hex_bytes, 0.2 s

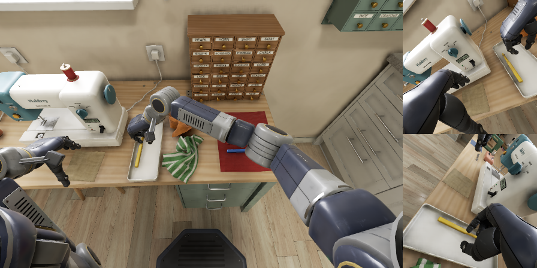R -213 569 362, 1 100 -1, -99 1 11, 9, tips 15 29 124, 15 64 125, 7 43 74, -10 40 66, -22 39 60. L -378 474 225, 0 100 0, 17 0 -98, 96, tips 15 12 123, 21 -106 124, 4 -106 125, -13 -107 122, -28 -104 102. Base. Head 0 55. Camera 904, 0 82 57, 100 0 0

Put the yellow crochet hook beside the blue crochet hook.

8189018957F980472CE6C800800800800800800800800800800800800800800800800800800800800800000800800800800800800800800800800800800800800800800800800800800
